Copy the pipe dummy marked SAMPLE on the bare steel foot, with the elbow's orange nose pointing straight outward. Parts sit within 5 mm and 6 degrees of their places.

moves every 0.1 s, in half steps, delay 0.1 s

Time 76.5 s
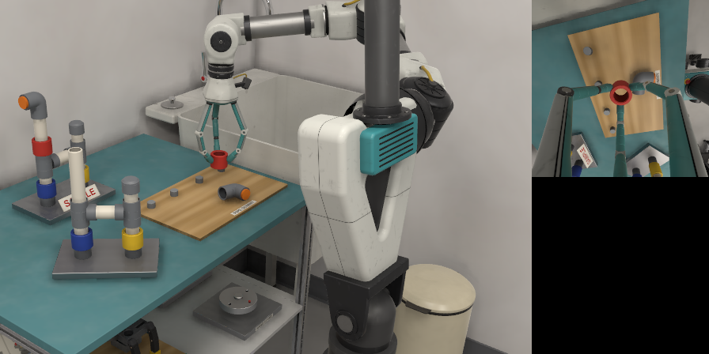C525 R479665626500600501523501403035t500477698i521512699m479512699e568582635

R428430400e420462478
R426438396e415464472
R426440396e416464468
R428440398
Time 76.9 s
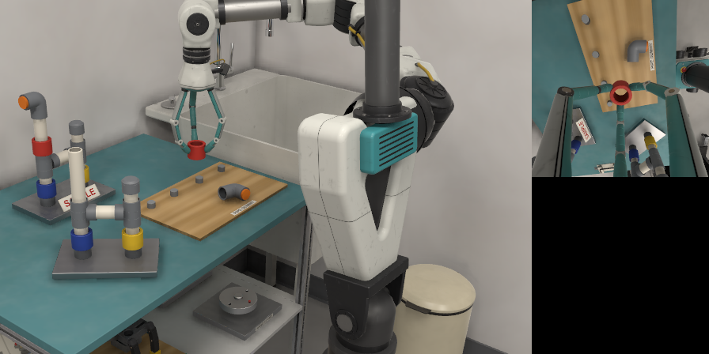C525 R466653609500600501523501403035t500477698i521513699m479512699e554574631

R428440396
R426440398
R428440396
R428440396
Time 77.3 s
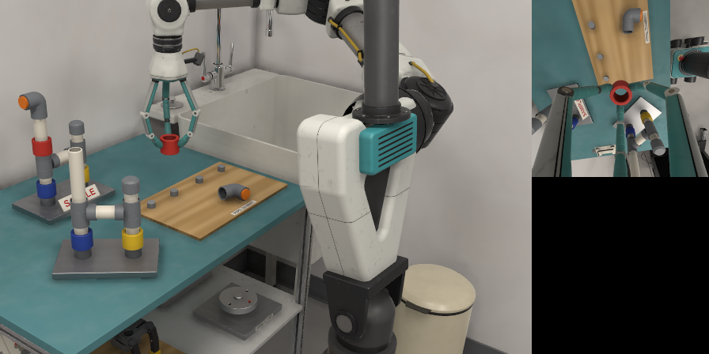C525 R451641590500600501523500403035t500477698i521513699m479512699e534567621

R428440396
R426440396
R426440398e420474423
R426440398e422472415
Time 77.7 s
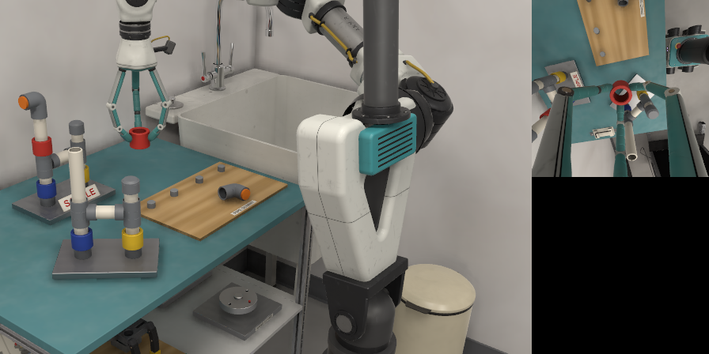C525 R438631572500600500523500403035t500477698i521513699m479512699e519562608

R428440396
R428442396
R428448396
R433464407
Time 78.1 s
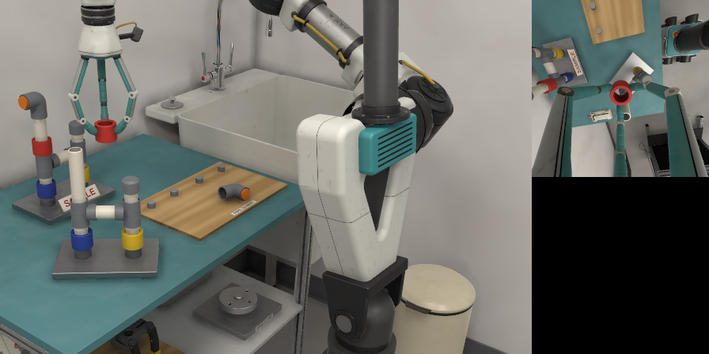C525 R425621555501600500523500403035t500477698i521513699m479512699e505558591

R446480421
R464500447
R481512470
hold
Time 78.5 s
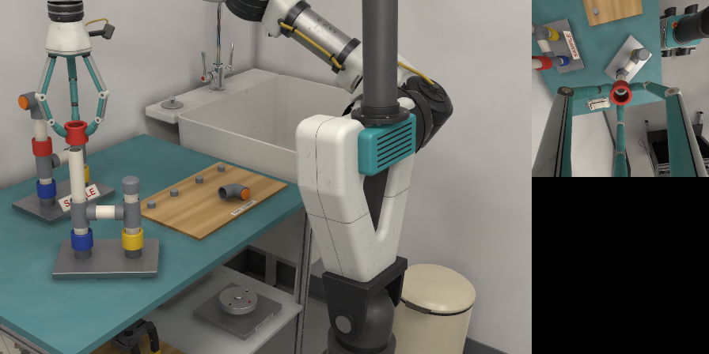C525 R417620544500600501523500403035t500477698i521513699m479512699e498559580

hold
hold
hold
R501506496
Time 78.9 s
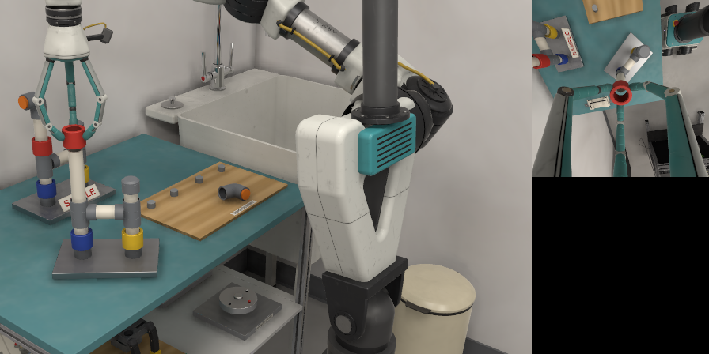C525 R417621544500600500523500403035t500477698i521513699m479512699e498559581

R501512496498500500500
R501520496
R500524498
R502544498
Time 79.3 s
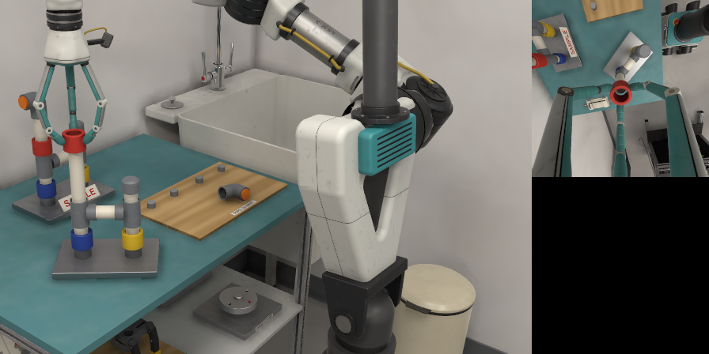C525 R417624543500600499523499403035t500477698i521513699m479512699e498561582

R502562498
R502578498
R500582498
R499582496
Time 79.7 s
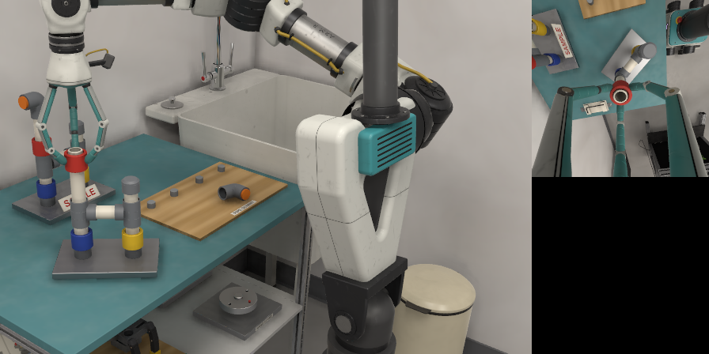C525 R417636544500600500523500403035t500477698i521513699m479512699e497566585

R501578496
R501564496
R502546498m523489492
hold
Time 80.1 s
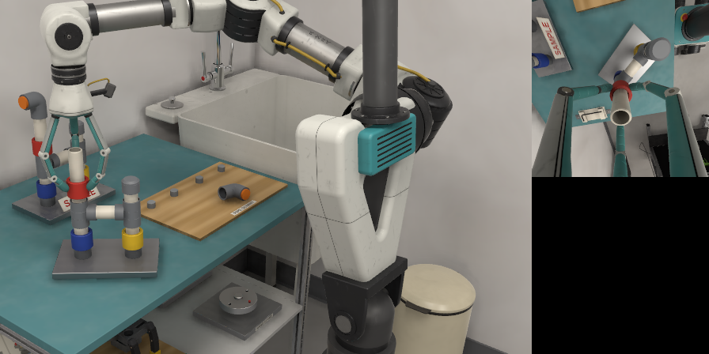C525 R417649544500600500523500403035t500477698i521513699m479512699e495571587

R501508496
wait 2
R500498498t500508498i489494497m511494497
R500496498t500500501i500500501m500500501
R500494498t500499500i501500500m499500500
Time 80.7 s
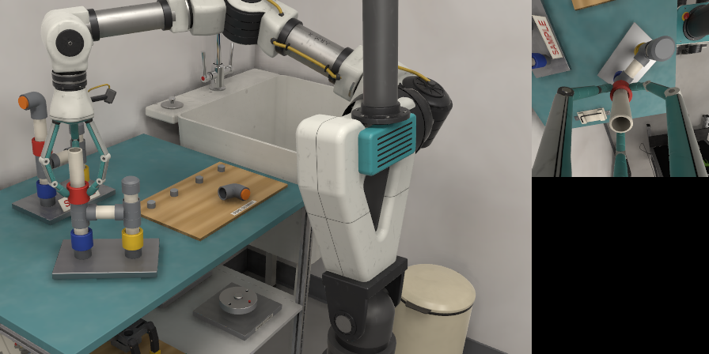C525 R417649543500600499523499403035t500477698i521513699m479513699e495571587

R502488498t500499500i501500500m499501500
R501468496t500498499i501501499m499501499
R501442496t500498500i502501500m498501500
R499410496t500491500i507504500m493504500
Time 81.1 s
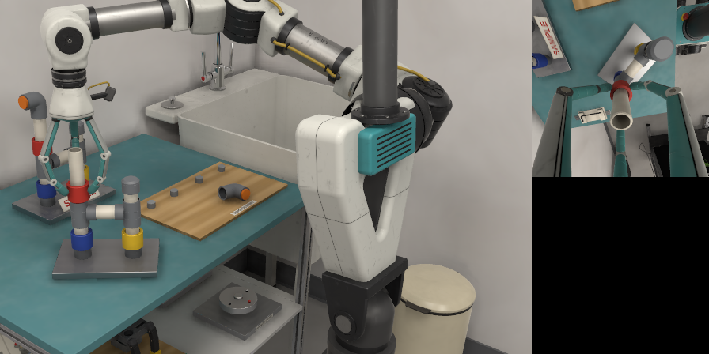C525 R417648544500600499523499403040t500475699i524514699m477514699e495571587

R502386500500498500500t500490501m493504501
R514376512500492502500i505503500m494503500
R531388528498486502500
R557432554497480505500t500499500m499500500
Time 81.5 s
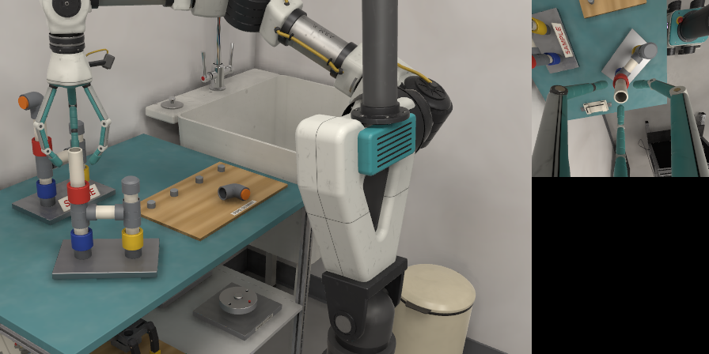C525 R418627545499600499526500403058t500465699i531518699m469518699e500561586

R576482577495478505500e577488597
R588522590495476505500
R591544593495476505500
R590552589497476505500
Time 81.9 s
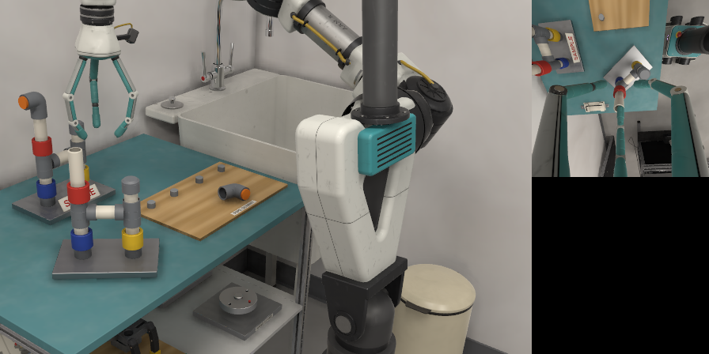C525 R429623556496600497537498407059t500464699i531518699m469518699e511559599

R588554588497476507500
R588554588497476507500
R586556588497476507500
R586556588497476505500
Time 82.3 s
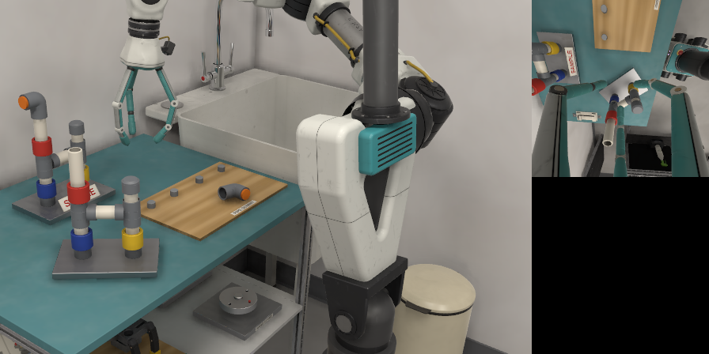C525 R446634574492599493552498414059t500464699i531518699m469518699e533568621

R586556588497476505500e613550566
R588554588497476507500
R588554588497476507500
R588554588499476506500
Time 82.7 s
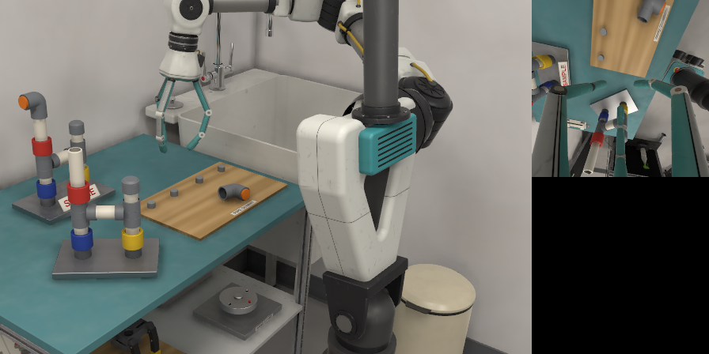C525 R459643587490599490562499422059t500464699i531518699m469518699e549574629

R588556588499476506500
R586556588499476508500
R586558586499476508500e619552512
R583566582499476508500e616552505
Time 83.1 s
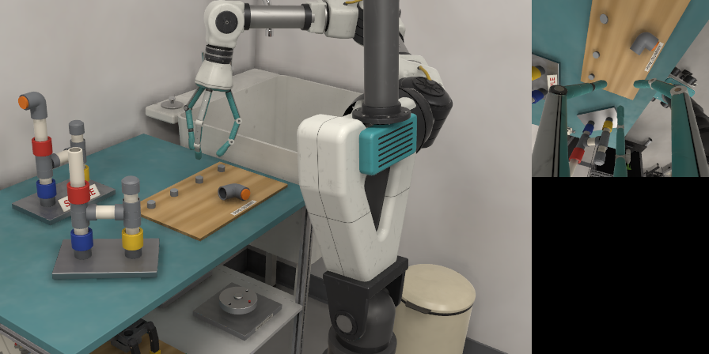C525 R477654605486598487574502433059t500464699i531518699m469518699e576587636

R576574575499478508500e603552499
R559578558499480506500e576546497
R541574540499484506500
R521558519501488504500
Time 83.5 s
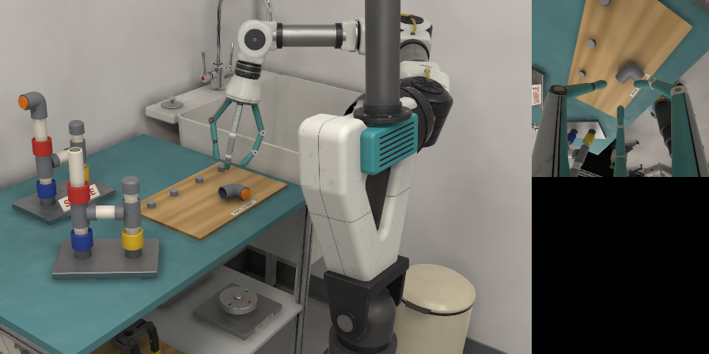C525 R488666617483597484582505443059t500464699i531518699m469518699e589593636

R509540507501492504500
R502520500
hold
hold
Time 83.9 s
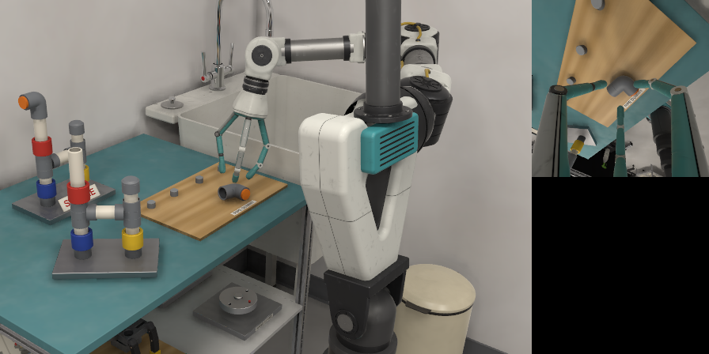C525 R491675619482597483585507448059t500464699i531518699m469518699e593597635

hold
R500526498t500502500i498499500m502498500
R500550498t500505500i496498500m504497500
R502558498m504497500
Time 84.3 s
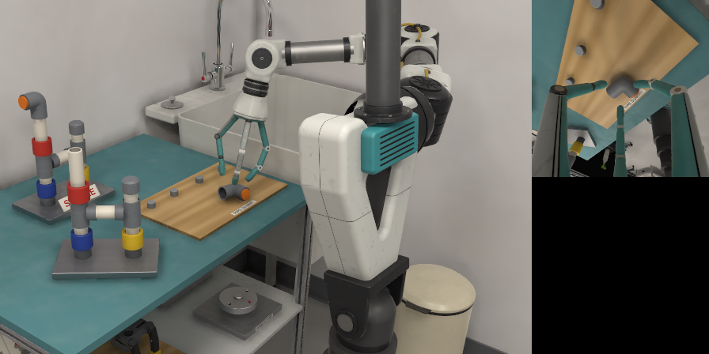C525 R491679619482597483585507448055t500466699i529517699m471517700e592598635

R500542498t500505500i497498500m504498500
R502522498t500505500i497498500m504498500
Rt500505500i497498500m504498500
Rt500505500i497498500m504498500
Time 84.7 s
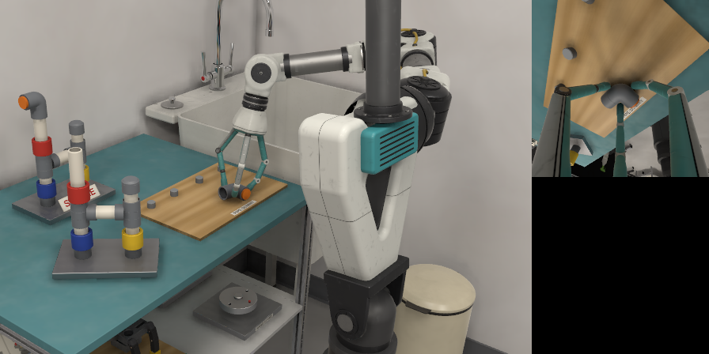C525 R491685620482597483585507448044t500473699i525515699m475514700e592600635

Rt500505500i497498501m501500500
Rt500499500i497498501
Ri496498500
Rt500505498i495497498m506495498
Rt500513497i487493496m515491496
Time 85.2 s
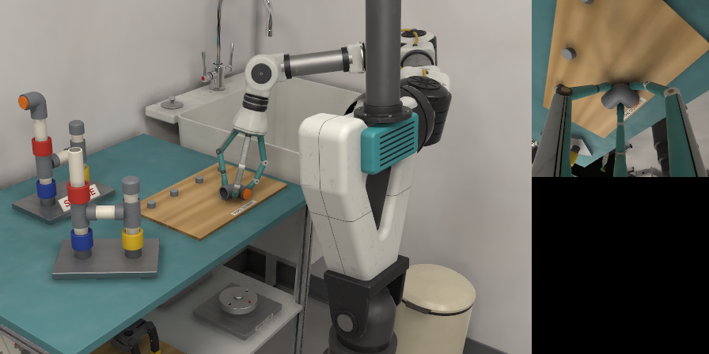C525 R491685620482597483585507448040t500474699i522512700m475514700e592601635

Rt500518495i480489493m522488493
R499494496t500517495i479489492m523487492
R499484496
R499470496t500515496i480489493m523486492
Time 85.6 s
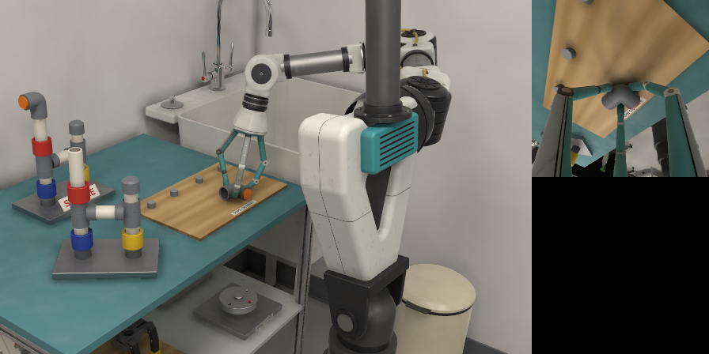C525 R491685620482597483585507448037t500477698i521512699m477514699e592601635

R500444498m522486492
R500420498i480490493
R500400498e506468497
R499396496
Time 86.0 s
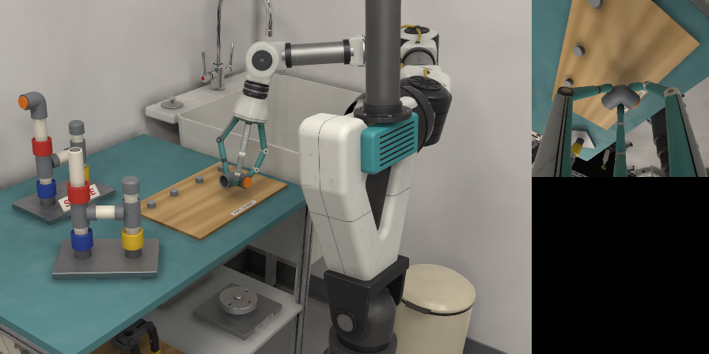C525 R491672620482597483585507447037t500477698i521512699m476514699e593597635

R499424496500500498500
R499460496
hold
hold
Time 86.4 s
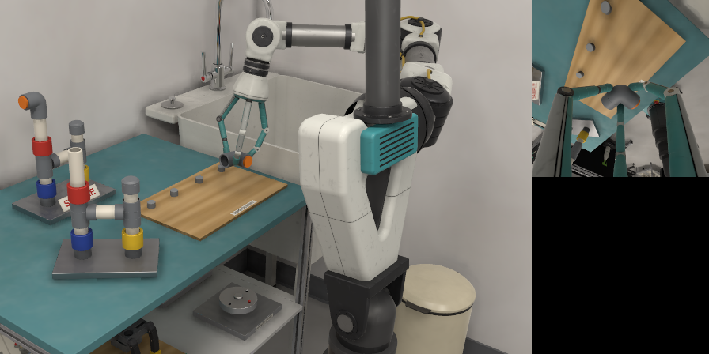C525 R491663619482597483585506447037t500477698i521512699m476514699e592594635

hold
R492480489493508497500
R481462481487520492500i479491493
R458444460473538484500
R436438441462552475500
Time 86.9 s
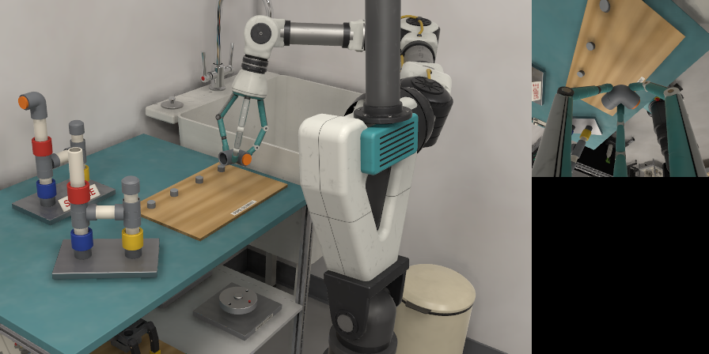C525 R490661618483597480582503444037t500477698i521512699m476514699e591593635

R420440425457558468500e393478504
R415444420454560462500m523488492e391484500
R413446418455560458500e390486494
R415448418457560456500e389492490
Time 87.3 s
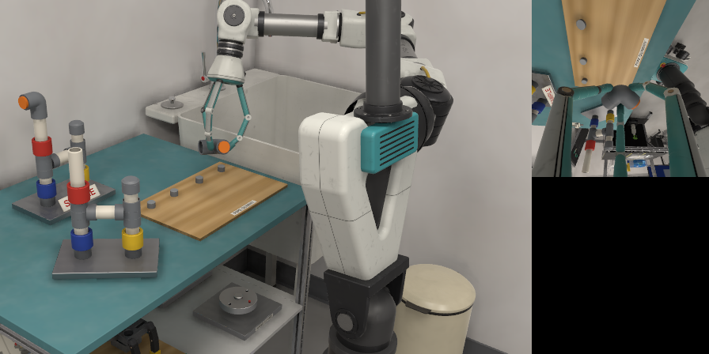C525 R478650606490592461558474423037t500477698i520513699m476514699e574589636

R413448418459558454500
R414450416460556449500
R414450416461552445500
R414450416463550443500
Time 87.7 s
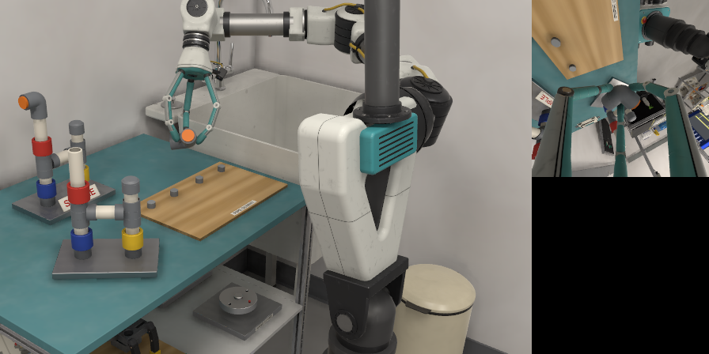C525 R463641591497581441517442420037t500478698i521513699m476514699e554587634

R414452416465546441500
R416452416464544439500
R416452416466542434500
R414452416465540432500
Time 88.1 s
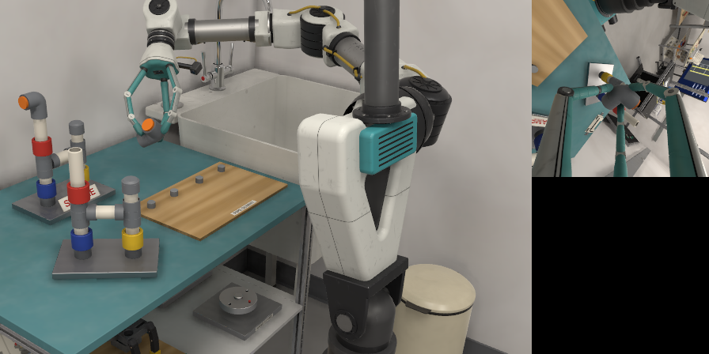C525 R446630574505563422467428440037t500478698i520513699m476514699e530589626

R416454414467536430500e398522441
R414454414469532428500e398524430
R416456412471526428500
R416462412471524428500t500514496i479492493m524488492
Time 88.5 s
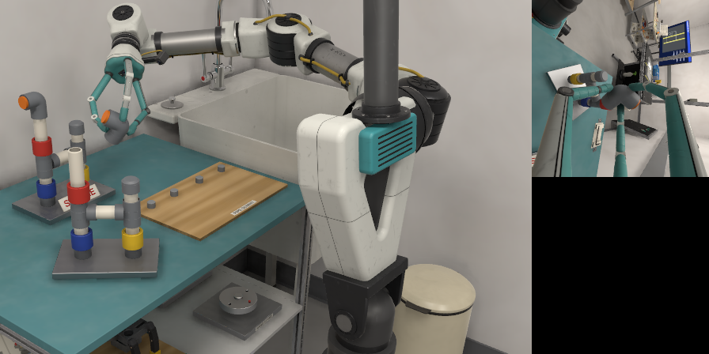C525 R431621559510542410427442464037t500478698i520513699m476514699e512593614

R425476420474518433500
R439490434479514444500
R461504455484508460500
R480514473490506475500
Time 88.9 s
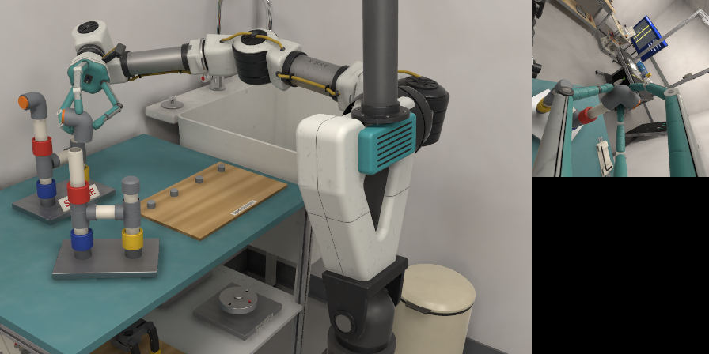C525 R418616546513524404407470480037t500478698i520513699m476514699e498601601

R494512489494502487500
R499506494
hold
hold
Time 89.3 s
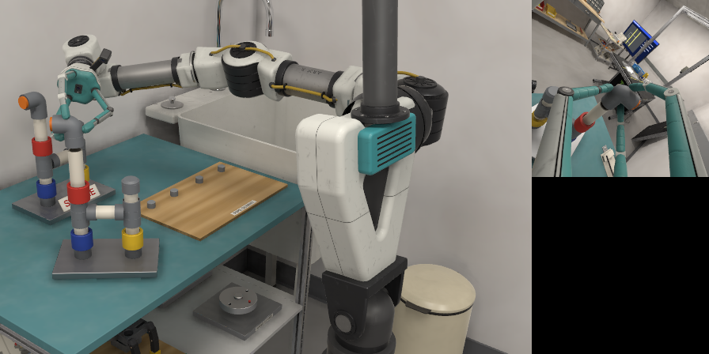C525 R416618544514519403404477482037t500478698i520513699m476514699e497603599

Rm525489492
hold
hold
hold
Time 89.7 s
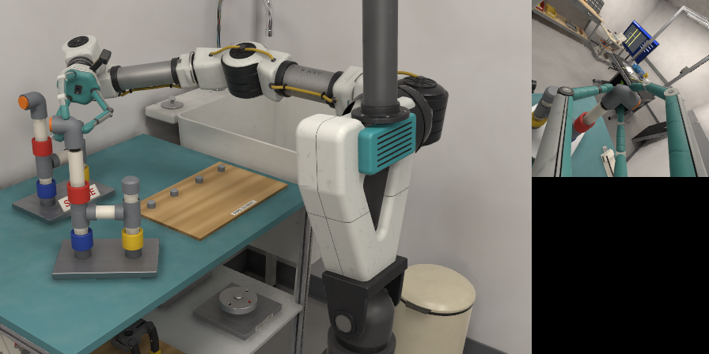C525 R416618544514519403404477482037t500478698i520513699m476515699e497604599

R503498495
hold
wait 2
R504504497502504500500
R506512499504506501500
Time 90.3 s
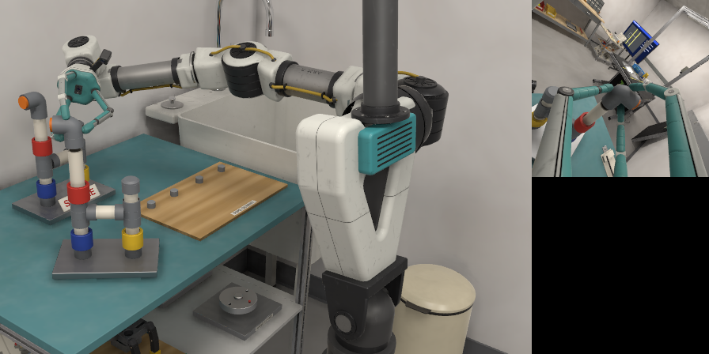C525 R416618544514519403404477482037t500478698i520513699m476515699e497603600

R508518499
R506520497
R501522496
R501524496
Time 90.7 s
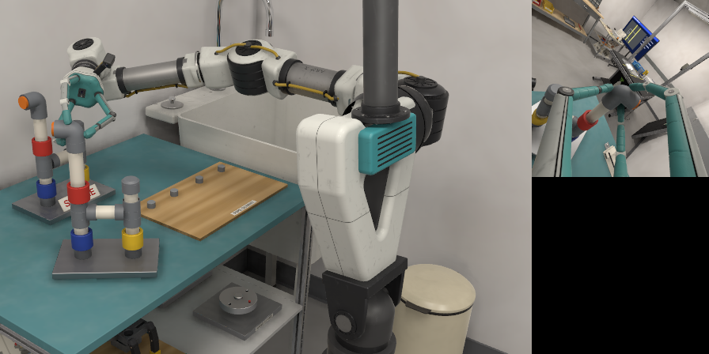C525 R417622544511521403404477484037t500478698i520513699m476515699e499604602

R501522496
R502518498
R502510498
R501504496t500513497i479493494m525489491
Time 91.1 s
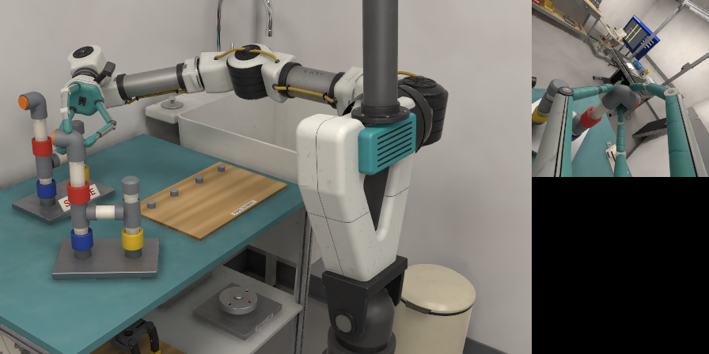C525 R417625544511520403404477484037t500478698i521513699m477515699e499606602

hold
hold
Rt500506498i489496497m512493496
Rt500499500i500499500m500499500
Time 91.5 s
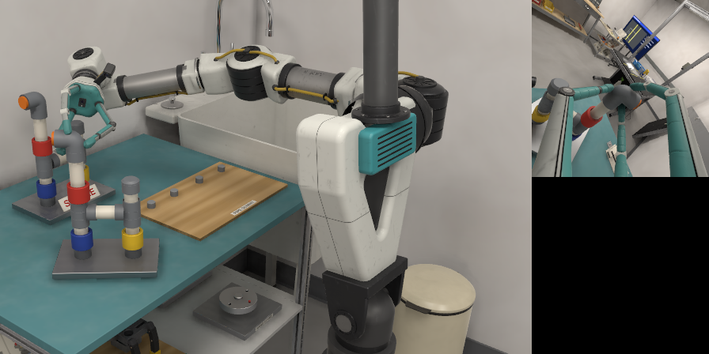C525 R417626544511520403404477484037t500479698i522514699m477516699e499606602

Ri501500500m499500500
Rt500498500i501500500m499500500
Rt500498500i500501500m498501500
Rt500497500i501501500m497501500
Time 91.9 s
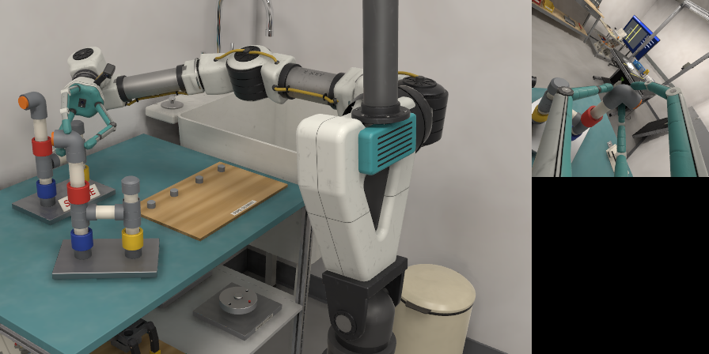C525 R417626544511520403404477484043t500476698i525515700m475517700e499606602

Rt500490501i506504500m492503500
Rt500487501i511506500m491503500
Rt500489501i508504500m494501500
Ri504501500
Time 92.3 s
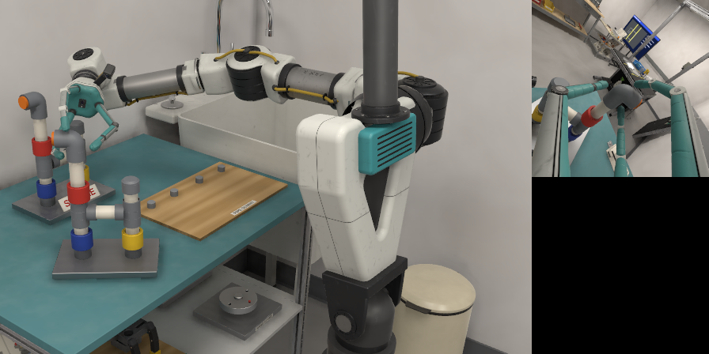C525 R417626544511521403404477484065t500463699i534521700m467520700e499606602

Ri500499500
hold
R502498498
R502498502
R500498510
R498496525
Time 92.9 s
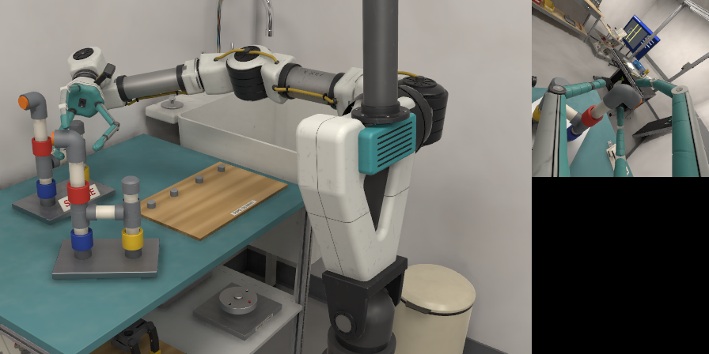C525 R417626544511521403404477484066t500461700i534520700m466520700e499606602

R498492543
R503486562
R518472576506500501500
R538454587516500502500
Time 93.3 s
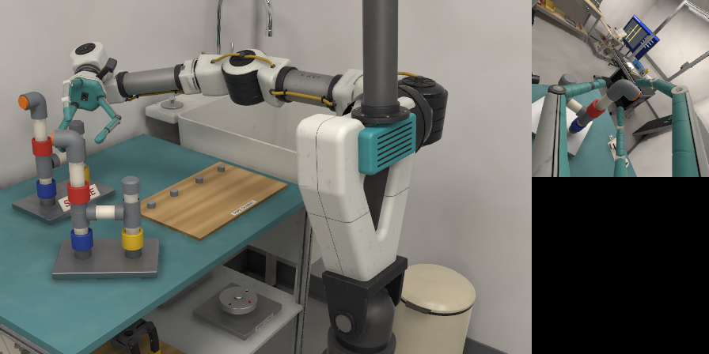C525 R417624555511521403404477484066t500461700i534520700m466520700e497608599

R558436592527500502500
R576426588531500503500
R578428575529498504500
R570436560525498502500e563418545
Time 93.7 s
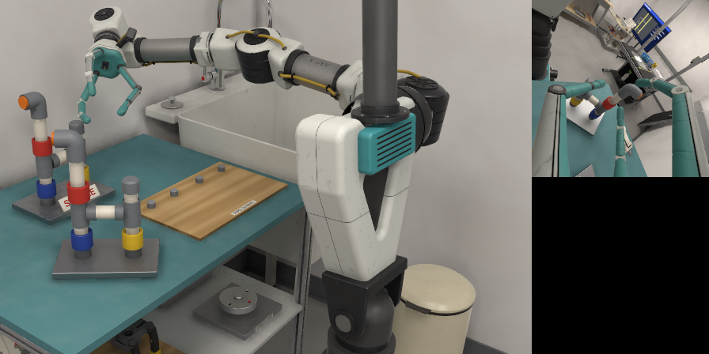C525 R426615570510535407404478481066t500461700i534520700m466520700e504597607

R555452542520500501500e545440532
R536466525514500502500e529462518
R522478513e511480506
Re498492498
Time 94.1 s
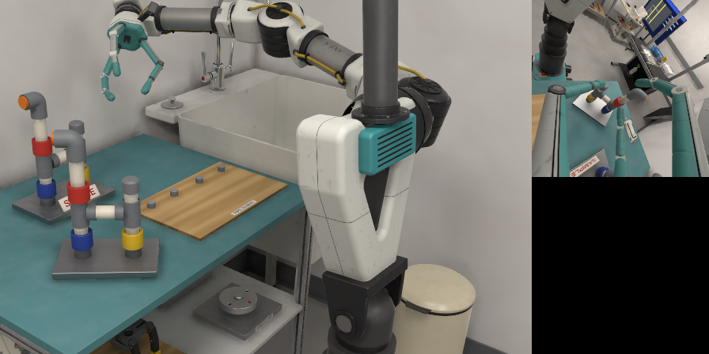C525 R436608578510546412405479478066t500461700i534520700m466520700e515584615

hold
hold
hold
R501498496502500500500
hold
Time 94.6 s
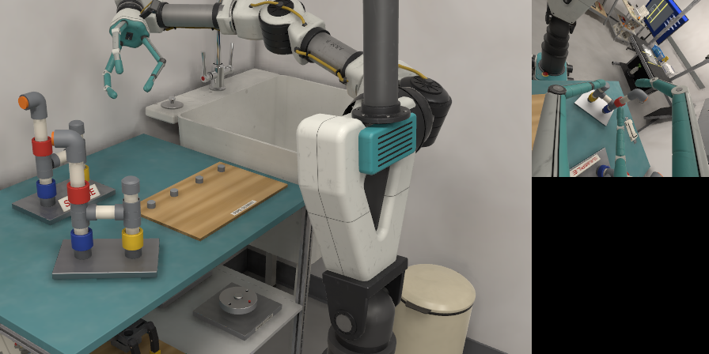C525 R436607578510546412405479478066t500461700i534520700m466520700e515583615

R501498496
hold
hold
hold
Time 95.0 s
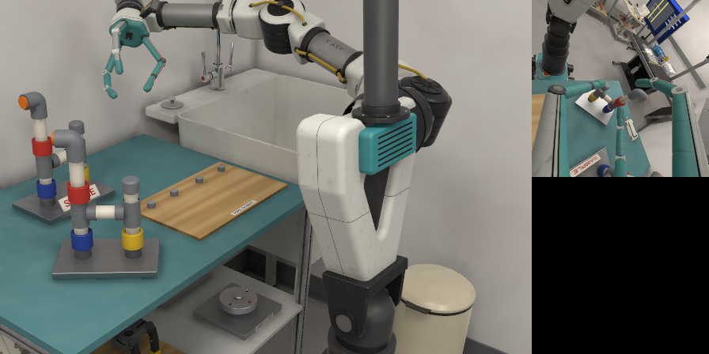C525 R436607578510546412405479478066t500461700i534520700m466520700e515583614

hold
hold
hold
hold
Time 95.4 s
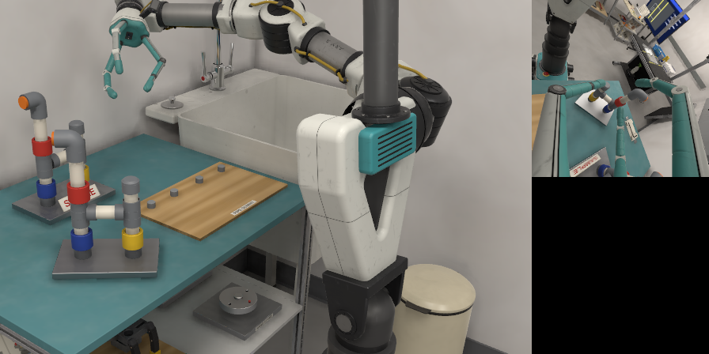C525 R436607578510546412405479478066t500461700i534520700m466520700e515583615

hold
hold
hold
hold
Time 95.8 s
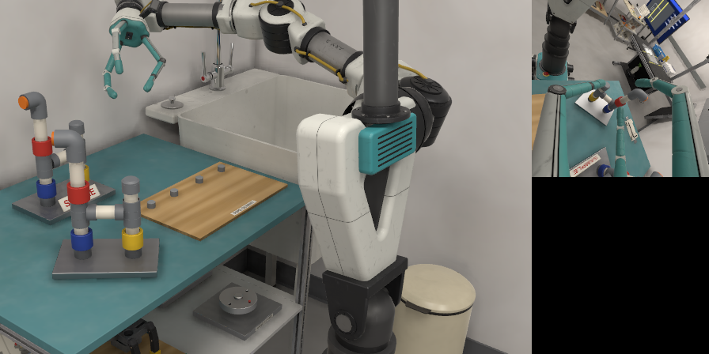C525 R436607578510546412405479478066t500461700i534520700m466520700e515583615

done
